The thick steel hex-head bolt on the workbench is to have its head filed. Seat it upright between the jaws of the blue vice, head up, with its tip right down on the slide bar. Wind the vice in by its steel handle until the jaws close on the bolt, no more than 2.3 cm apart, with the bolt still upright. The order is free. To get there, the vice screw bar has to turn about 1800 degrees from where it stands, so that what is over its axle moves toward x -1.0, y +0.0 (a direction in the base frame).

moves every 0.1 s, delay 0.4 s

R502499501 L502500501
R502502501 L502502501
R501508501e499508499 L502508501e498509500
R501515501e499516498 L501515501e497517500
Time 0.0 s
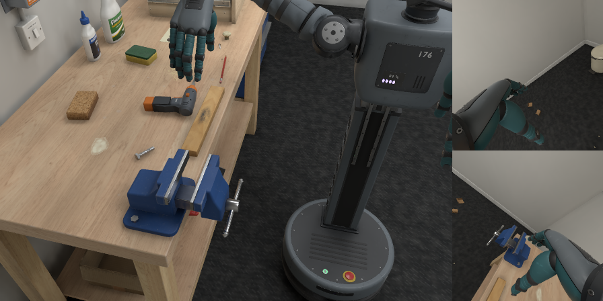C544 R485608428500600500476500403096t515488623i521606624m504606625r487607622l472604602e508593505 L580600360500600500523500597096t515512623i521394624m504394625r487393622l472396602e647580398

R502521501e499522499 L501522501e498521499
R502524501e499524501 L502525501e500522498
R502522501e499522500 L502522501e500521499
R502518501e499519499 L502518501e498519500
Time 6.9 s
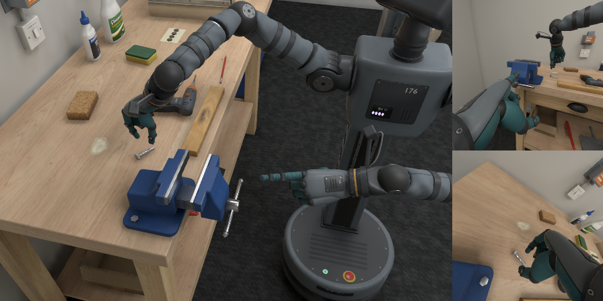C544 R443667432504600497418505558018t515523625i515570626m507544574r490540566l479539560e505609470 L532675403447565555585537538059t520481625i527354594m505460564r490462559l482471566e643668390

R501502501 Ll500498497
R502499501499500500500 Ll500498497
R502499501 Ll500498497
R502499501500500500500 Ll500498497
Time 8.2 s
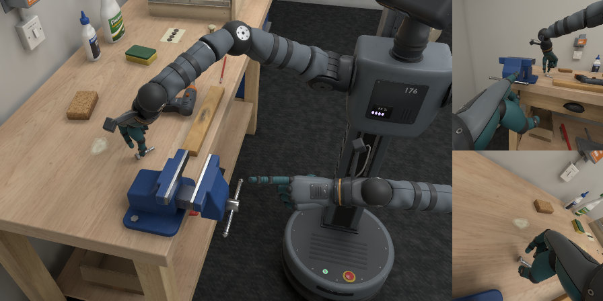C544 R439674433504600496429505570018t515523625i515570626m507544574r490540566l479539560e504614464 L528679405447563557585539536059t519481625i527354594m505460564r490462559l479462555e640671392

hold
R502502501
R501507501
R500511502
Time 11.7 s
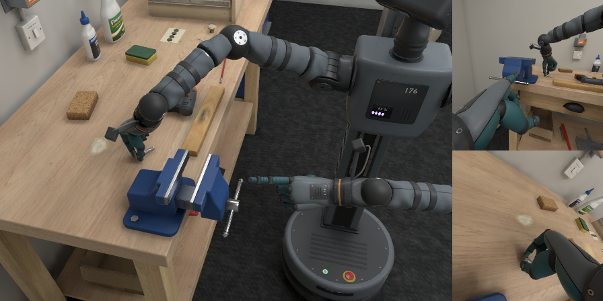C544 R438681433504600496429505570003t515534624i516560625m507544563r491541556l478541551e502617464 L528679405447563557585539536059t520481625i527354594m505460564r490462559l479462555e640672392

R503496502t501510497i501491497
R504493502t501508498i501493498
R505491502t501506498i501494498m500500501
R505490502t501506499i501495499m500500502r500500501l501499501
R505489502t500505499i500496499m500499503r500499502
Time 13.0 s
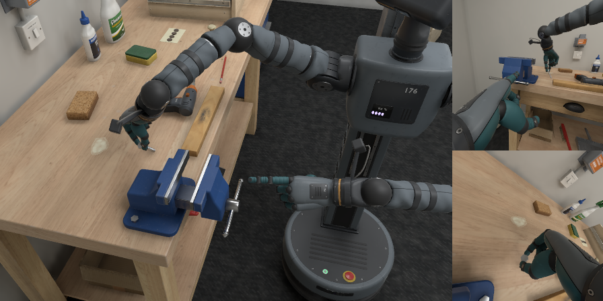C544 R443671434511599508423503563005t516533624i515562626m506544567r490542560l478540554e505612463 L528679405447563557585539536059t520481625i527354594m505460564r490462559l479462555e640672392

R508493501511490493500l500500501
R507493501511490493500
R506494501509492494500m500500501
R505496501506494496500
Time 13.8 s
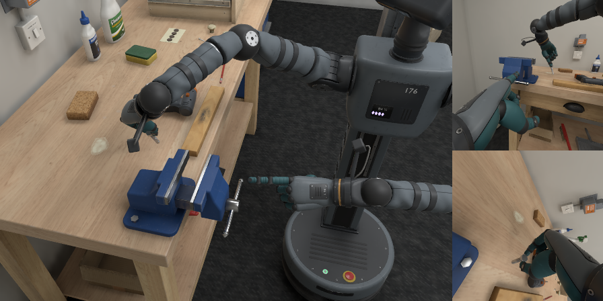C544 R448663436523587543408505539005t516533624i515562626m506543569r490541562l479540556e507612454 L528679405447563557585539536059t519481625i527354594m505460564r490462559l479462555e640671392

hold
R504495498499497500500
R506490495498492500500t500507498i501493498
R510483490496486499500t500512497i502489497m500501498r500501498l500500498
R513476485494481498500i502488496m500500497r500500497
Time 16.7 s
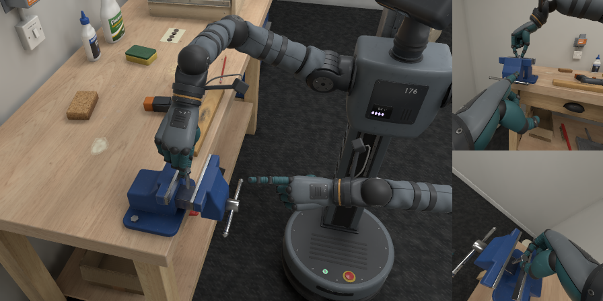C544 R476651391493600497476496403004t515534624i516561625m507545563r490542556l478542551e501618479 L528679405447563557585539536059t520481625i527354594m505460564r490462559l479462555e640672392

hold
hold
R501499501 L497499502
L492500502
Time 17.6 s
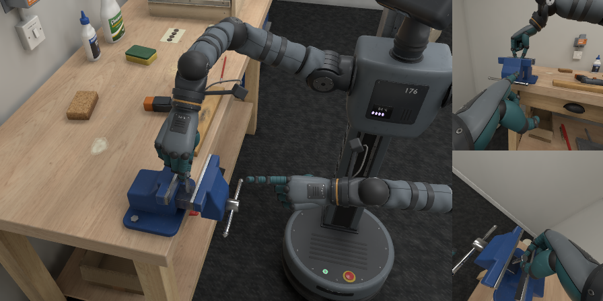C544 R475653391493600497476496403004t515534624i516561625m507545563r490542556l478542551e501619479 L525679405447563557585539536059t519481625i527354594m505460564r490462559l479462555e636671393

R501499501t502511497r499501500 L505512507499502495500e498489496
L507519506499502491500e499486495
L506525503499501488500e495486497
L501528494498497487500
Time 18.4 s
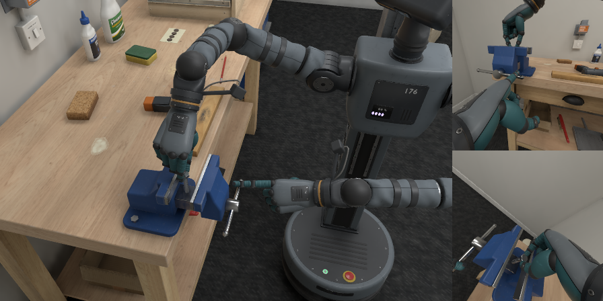C544 R475653391493600497476496403004t516533624i516560625m507545563r490543556l478542551e501619479 L522689408458570557591527533060t520481625i532352591m505460564r490462559l479462555e630663392

L481485459498482507500i490496494
L486469468499487513500i490496494e494488500
L491457480500492517500i490496494e502493498
R503498502 L498453499500499519500i498496494e510501496
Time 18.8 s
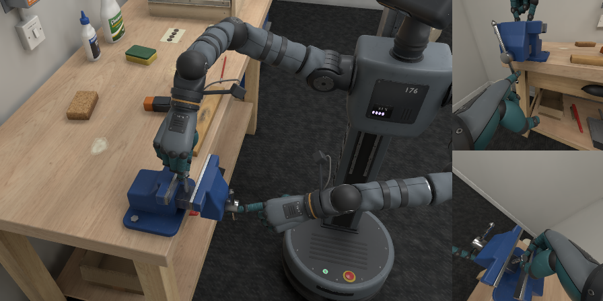C544 R474653391493600497476496403004t516533624i516560625m507545563r490543556l478542551e501619478 L516699396458578546586519547058t520481625i530356596m505460564r490462559l479462555e623660394

L505457519500507517500i511496495e513509496
R501499503500500500500 L512470535500513511500i511496495e513517498
L517483545500517506500i511496496e513516499
R502499503 L519502548500519499500i511499501e508507499
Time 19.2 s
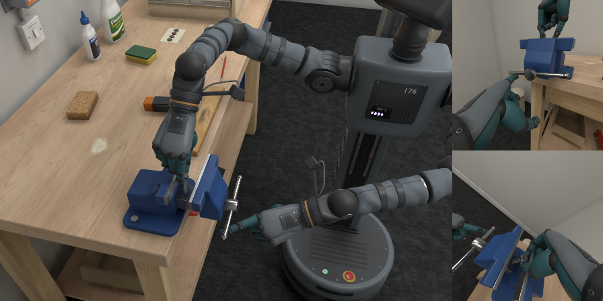C544 R474653390493600497476496403004t516533624i516560625m507545563r490543556l478542551e501619479 L509686384437568538573535559057t519481625i515358597m505460564r490462559l479462555e624657393

L520519544499518492500i510504506
L515534531498513485500i510506509
R501500501 L509544517497507481500i510509513
L501546499497500481500i509510513
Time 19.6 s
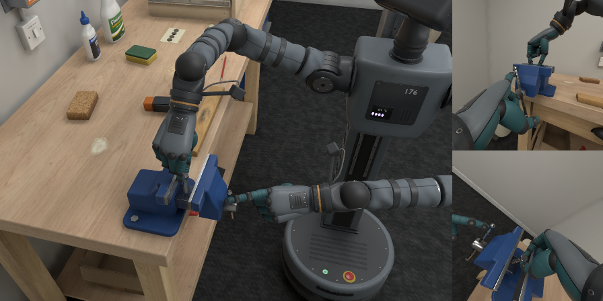C544 R474653391493600498476496403004t516533624i516560625m507545563r490543556l478542551e500619479 L514676398437559551578543546060t520481625i518351588m505460564r490462559l479462555e630661391

L494542483497493482500i501509513
L488529469497487487500i488508512e478498510
R501499500t501512496i502490497 L484515460497483494500i488508511
L483497457498482502500i488508510
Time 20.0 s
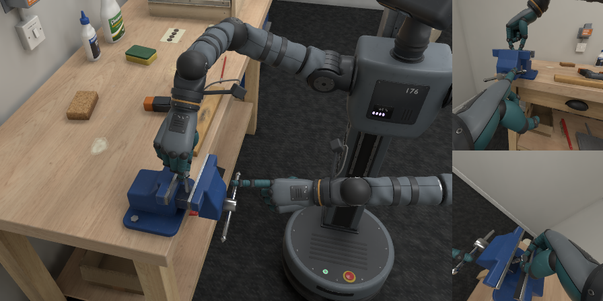C544 R475653391493600497476496403004t516533624i516560625m507545563r490543556l478542551e500619479 L520689407456570556589528535061t520481625i536349585m505460564r490462559l479462555e628659391

R502499499 L485481459498484508500i489502503
L489466472499489514500i491491493
L494456487500495518500i491488490
L502453507501503518500i491488489e511502494
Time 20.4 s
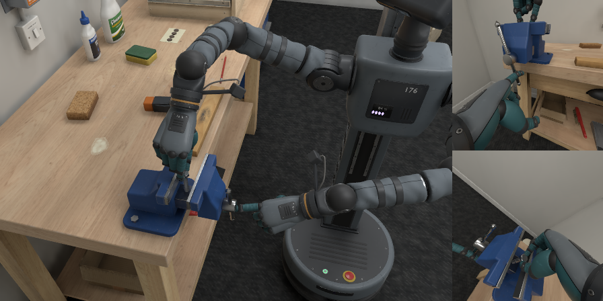C544 R474653392493600497476496403004t516534624i516561625m507545563r490543556l478542551e501619478 L513698395455578544584521549054t520481625i537365604m505460564r490462559l479462555e620658395

R502499504 L508458527501510515500i496489489e513510496
L514476541500515509500i506490489e513516498
L518492547500518502500i511490489e510516500
L519510546500518495500i512491490e505511501
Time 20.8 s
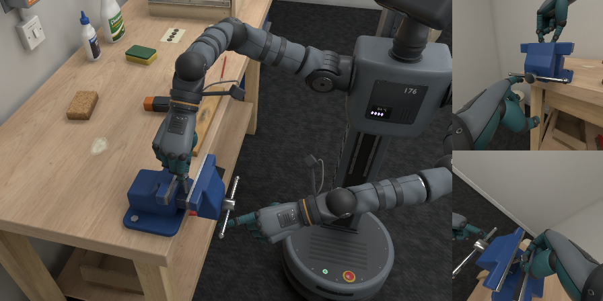C544 R474653390493600498477496403004t516534624i516561626m507545563r490543556l478542551e501619478 L508684385436567538573537558052t520481625i520367607m505460564r490462559l479462555e623657393

L518525540499516489500i511498499
L513537525497511484500i510505509
L506545509497504481500i510508514
R500500500 L497546492497497481500i510508514
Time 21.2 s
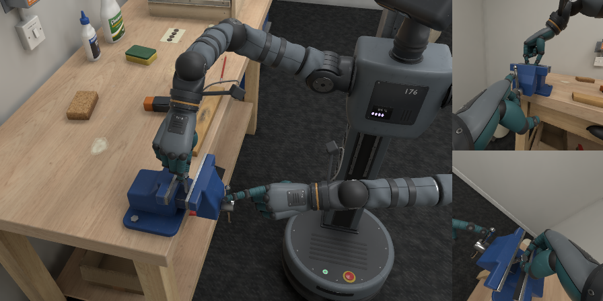C544 R474653391493600498476496403004t516534624i516561626m507545563r490543556l478542551e500619479 L514676400440560553580542544060t520481625i514351588m505460564r490462559l479462555e629661391

L491541477497491483500i505508514
L486525464497485489500i492507513
R500500499 L479509458498483495500i488506513e476496512
L478491458499484501500i488507512e481498510
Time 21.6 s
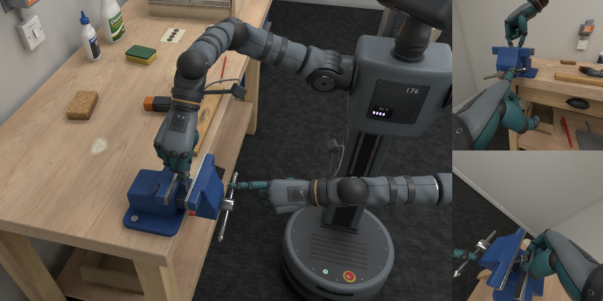C544 R475653392493600497476496403004t516534624i516561626m507545563r490543556l478542551e500619479 L518690407457571555589527536063t520481625i535345578m505460564r490462559l479462555e626659392

L484475461501485508500i488506509
L492460474502490514500i490498500
L499452491502497517500i491489492
R503497503 L505453516502506516500i491487490e513506495
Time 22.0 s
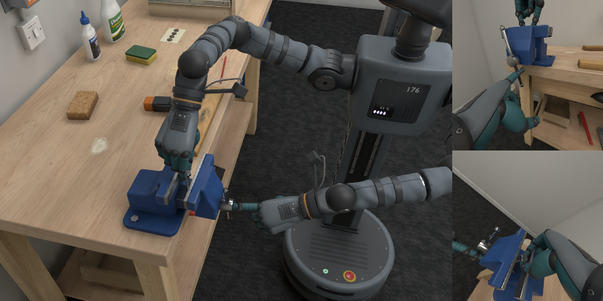C544 R474653392493600497476496403004t516534624i516561626m507545563r490543556l478542551e501619478 L510697394452577542583525550055t520481625i546363600m505460564r490462559l479462555e619659396

R501498507 L510463538501514512500i491488490e512511497
L516482547500518506500i496489489e511513498
L520500549500519499500i510490489e509517501
L519518543499517492500i511493492e503513503
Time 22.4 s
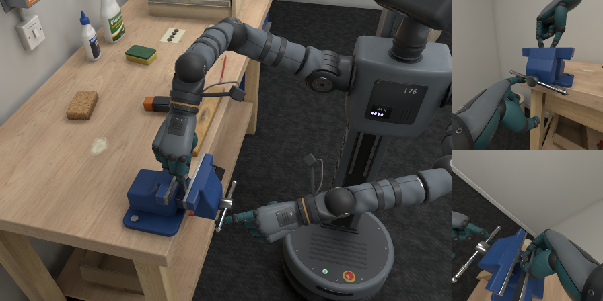C544 R475653389493600498477496403004t516534624i516561626m507545563r490543556l478542551e501619478 L507682385434565538572539558051t520481625i524370610m505460564r490462559l479462555e623659393

L516532533498514486500i511498498e496507504
L510537518498508484500i510508512e491501504
L505538506498503484500i510508514e488496504
L501533498498500486500i510509513
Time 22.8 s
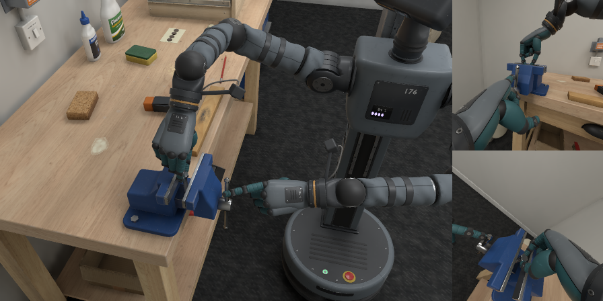C544 R474653391493600497476496403004t516534624i516561626m507545563r490543556l478542551e500619479 L514677403442561554581541541060t520481625i514351588m505460564r490462559l479462555e628662392

L500526494498498489500i505509513
R502499500 L501514494499498493500i497509512
L502505498i488507510
R502498502 Li488508510
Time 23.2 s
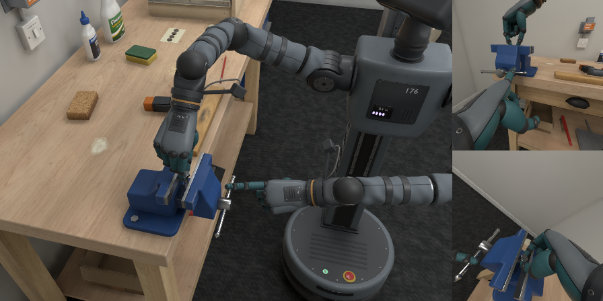C544 R474653391493600497476496403004t516534624i516561626m507545563r490543556l478542551e500619479 L517692407459572556591524535061t520481625i534350587m505460564r490462559l479462555e625661393

Li489507508
Li489504504
Li490497497
R502499501 Li493492490
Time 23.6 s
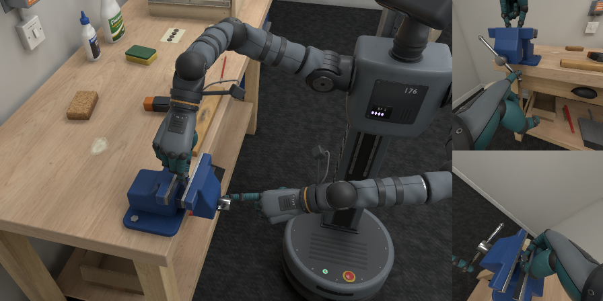C544 R474653391493600498476496403004t516534624i516561626m507545563r490543556l478542551e501619479 L517695406462575554591520536057t519481625i531358598m505460564r490462559l479462555e623660394

Li498492490
Li505495494
Li511495493
Li511498497
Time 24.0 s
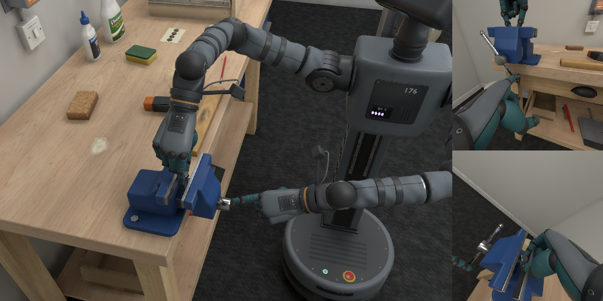C544 R474653391493600497476496403004t516534624i516561626m507545563r490543556l478542551e501619479 L517696406463575554591519536056t520481625i521360601m505460564r490462559l479462555e623660394

L500502498500498499500i505502502
L497506492499496497500i498504505
R502500501 L493507484498493497500i496503505
L490507476497489497500i491503504
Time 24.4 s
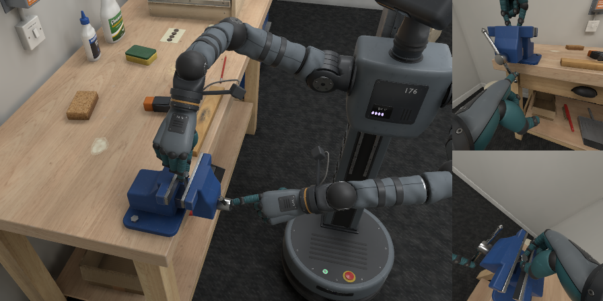C544 R474653391493600498476496403004t516534624i516561626m507545563r490543556l478542551e501619478 L517696405463575554591519536059t520481625i528353592m505460564r490462559l479462555e623660394

R500500500 L486501468497486500500i489502503
L483491463498484505500i489500500
R501500500 L484478467498485511500i490495494
L488465475499489515500i490494492
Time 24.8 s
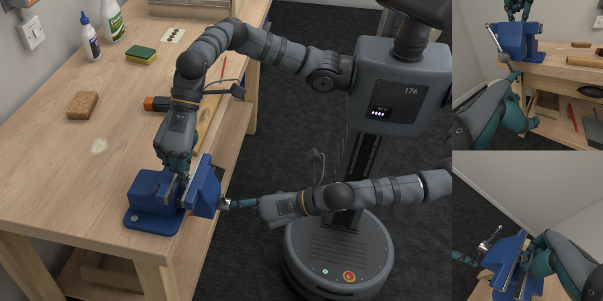C544 R475653391493600497476496403004t516534624i516561626m507545563r490543556l478542551e501619479 L514698401461578550589517542057t520481625i533357597m505460564r490462559l479462555e620659395

L494457489500496518500
R502499502 L500454506500502518500i503490490e510504495
L507462524500509515500i512490489e513508495
R501499503500500500500 L512472537500514511500i512490489e513512496
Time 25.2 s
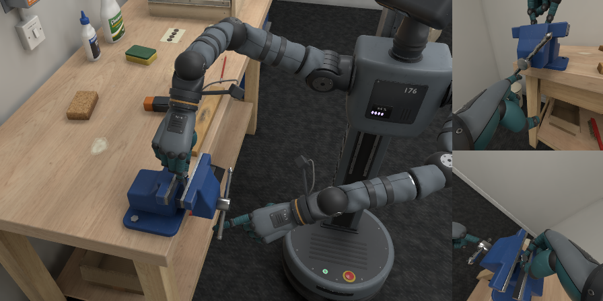C544 R474654391494600498476496403004t516534624i516561626m507545563r490543556l478542551e501619478 L506694388446575538578527557054t520481625i521364604m505460564r490462559l479462555e617658397

L517487543500517504500i511496495e512510497
R501499503 L520503546499518498500i511496495e508507498
L518518540499516492500i511500500e503504500
R501500501 L515531530498513486500i510506509
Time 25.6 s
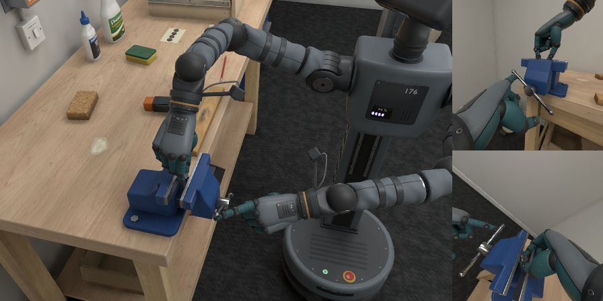C544 R474654391493600498476496403004t516534624i516561626m507545563r490543556l478542551e500619479 L506677391433560543573542554059t520481625i516354594m505460564r490462559l479462555e623660394

L510539516497507483500i510509514
L503544503497501482500i509509513
L495541487497495483500i501508513
R501501501t502511497 L490532474497489486500i488507513
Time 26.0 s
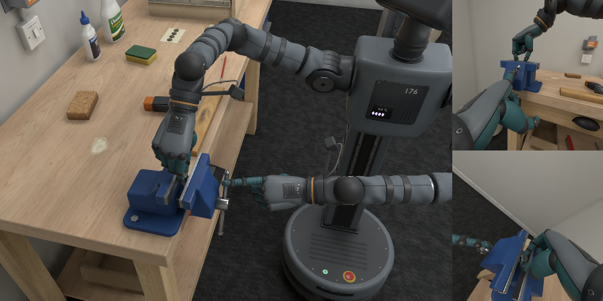C544 R474654391493600498476496403004t516534624i516561626m507545563r490543556l478542551e500619478 L514680406447563557585537538063t520481625i526345580m505460564r490462559l479462555e626660392

R501502500 L486518464497485492500i488508512e479498512
R501502500 L484504458497483498500i488508512e482500512
R502502499500500499500 L486491461498484504500i489501502
L489478468499486509500i490494495
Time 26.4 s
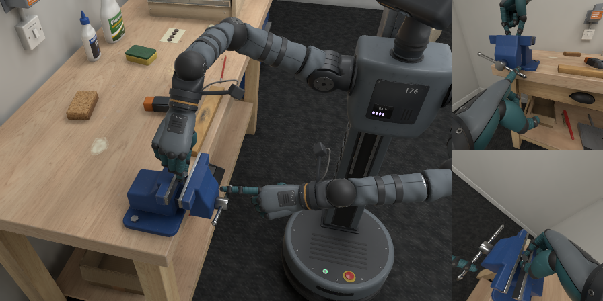C544 R474654392493600498476496403004t516534624i516561626m507545563r490543556l478542551e500619478 L513697403460576551589520541059t520481625i542354591m505460564r490462559l479462555e620658395

L492471478500490512500i490494495
L496468486500495513500i490495495
L499470496500498512500i490495495
R502501503 L500475506500501510500i497495495
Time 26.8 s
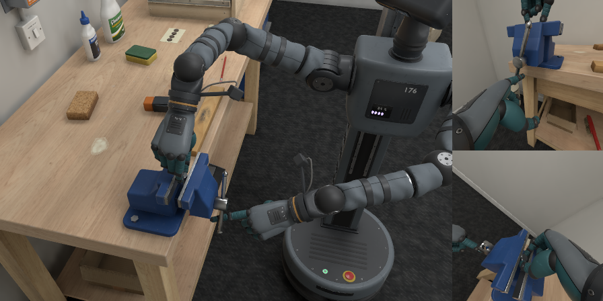C544 R473655391494600497476496403004t517534624i516561625m507545563r490543556l478542551e500619478 L506696390449576540580525555052t519481625i532367608m505460564r490462559l479462555e615657398

L502481511499503508500i506496495e504503498
L504484513500504507500i511496496e504505498
R503501502 L505486515500505506500i511496496e504507499
L505489517499506504500i511496496
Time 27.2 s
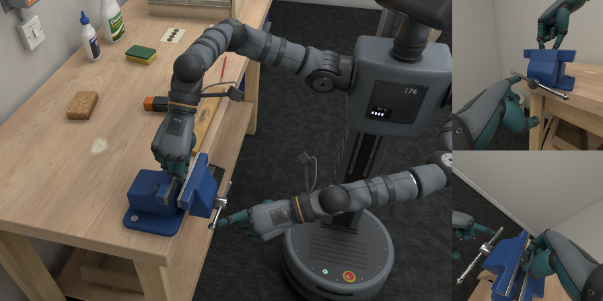C544 R473654391494600498476496403004t516534624i516561625m507545563r490543556l478542551e500620478 L503683386435566537571537559054t520481625i516364605m505460564r490462559l479462555e617657396

L505493515499505503500i511496496
L503494512i511496496
Li511496496
Li511496496
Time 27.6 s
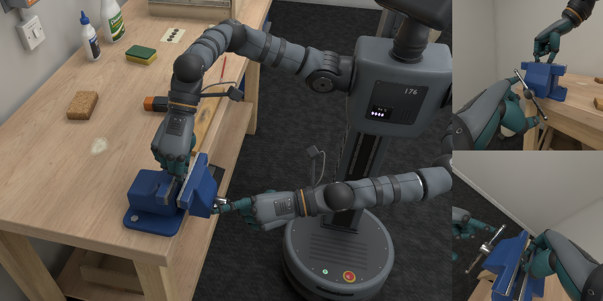C544 R473655391494600498476496403004t516534624i516561625m507545563r490543556l478542551e500620478 L504677389431560541571543556055t520481625i517361602m505460564r490462559l479462555e620658395

Ri501490497 Li511496496
Rt501505499i500495499 L501496507496502501500i511496496
R502501502t500499500i501500500 L500499503496500500500i511496496
Ri500501500 L501503499496498498500i511496495
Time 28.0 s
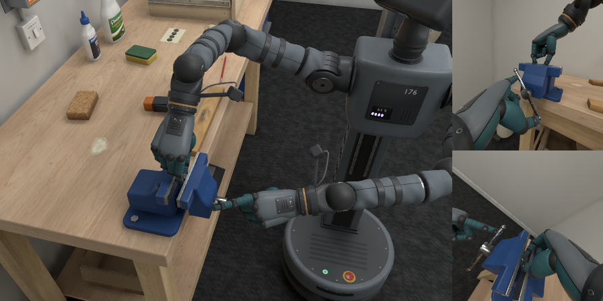C544 R473655391494600498476496403004t516534624i516561625m507545563r490543556l478542551e500620479 L504677390432559543572542556056t520481625i516359599m505460564r490462559l479462555e621659395

Rt500498500i500501500 L504507495496497496500i511496495
R502501502t500497500i500501500 L512506493497497497500i511497495
Rt500496500i500502499 L524501494499498498500i511497495
R502498501t500492500i500507499m500501503r500499502l500499501 L532492494i502498497e527487485
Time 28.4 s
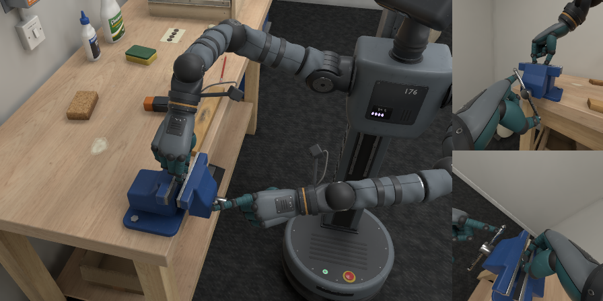C544 R474655391494600498476496403006t516533624i516563626m507545563r490543556l478542551e500620479 L504678390432560542571542556058t520481625i519356596m505460564r490462559l479462555e620657395

R502495501i499508499m500500506r500498506l501498505 L535481492i496499499e534493487
R501491502i499504500m500500506r500499504l500498504 L531478493i494502503
R501486503t499498500m500500505r501497504l501498506 L523482496i496502503
R500478506i500498500m500499505r500498504 L514490499i498503503
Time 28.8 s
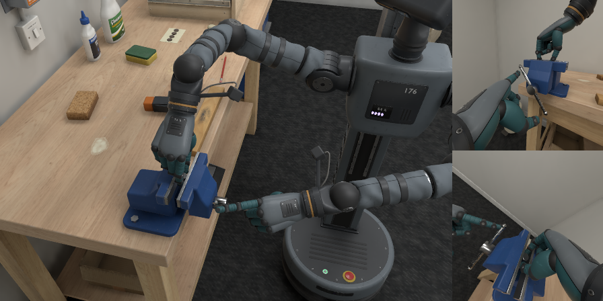C544 R474655391495600498476496403010t516530624i516565625m507545563r490543556l478542551e500620479 L510679386433564538571541558059t520481625i534353592m505460564r490462559l479462555e628650390

R499469510l501499504 Li499502503
R499466512i500499500m500499503r500500502
R499467513r500501502l500500501
R500473512 Li500500499
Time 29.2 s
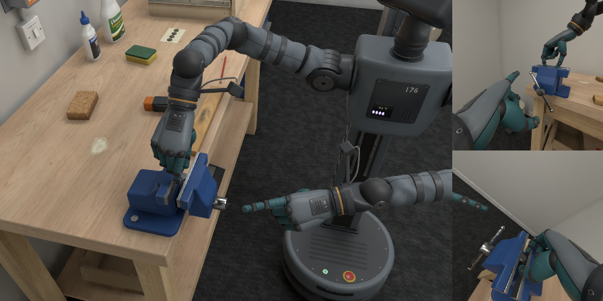C544 R474650392495600498476497403019t515524624i515571625m507545570r490540562l479539557e501617478 L522671382433564537571541558059t520481625i527354594m505460564r490462559l479462555e638647387

R500481508 Li500499498
R501490505 Li500498497
Li500496495
hold
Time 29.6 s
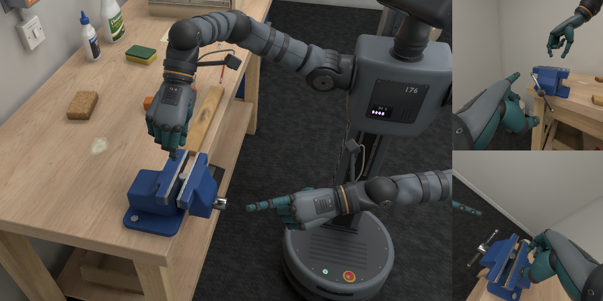C544 R472636396494600497476496403018t515524624i515570625m507543574r490540565l479539560e503612478 L522671382433564538571541558058t520481625i527356597m505460564r490462559l479462555e638647387

hold
Li501500500
Li500501501
hold
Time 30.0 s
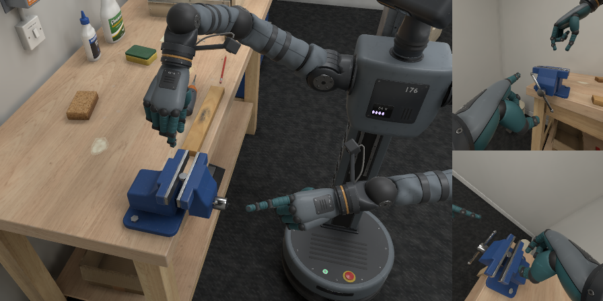C544 R472633398495600498476496403018t515524624i515570625m507543574r490540566l479539560e504611478 L522671382433564538571540558058t520481625i527355596m505460564r490462559l479462555e638647387

Li500501501
Li500502502
hold
hold
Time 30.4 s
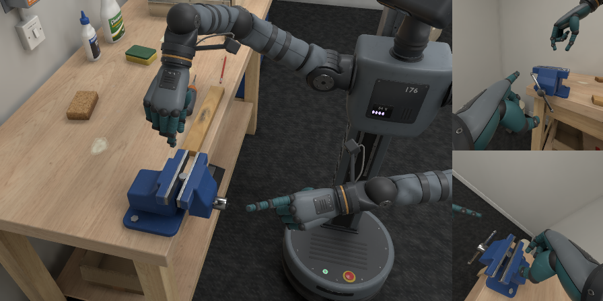C544 R472633398495600498476496403018t515524624i515570625m507543574r490540566l479539560e504611478 L522671382433564538571540558059t520481625i527355595m505460564r490462559l479462555e638647387

hold
hold
hold
hold
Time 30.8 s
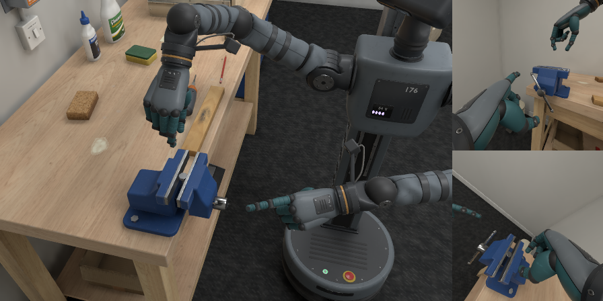C544 R472633398495600498476496403018t515524624i515570625m507543574r490540566l479539560e504611478 L522671382433564538571540558057t519481625i527357597m505460564r490462559l479462555e638647387

hold
hold
hold
hold
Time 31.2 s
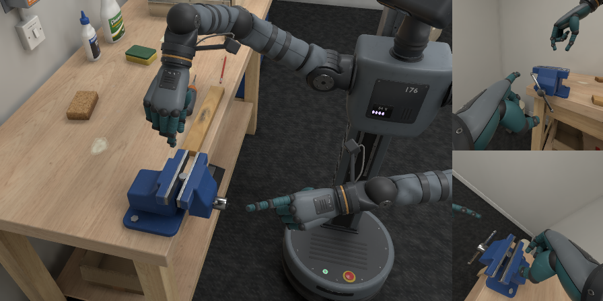C544 R472633398494600498476496403018t515524624i515570625m507543574r490540566l479539560e504611478 L522671382433564538571541558057t520481625i527357597m505460564r490462559l479462555e638647387

done
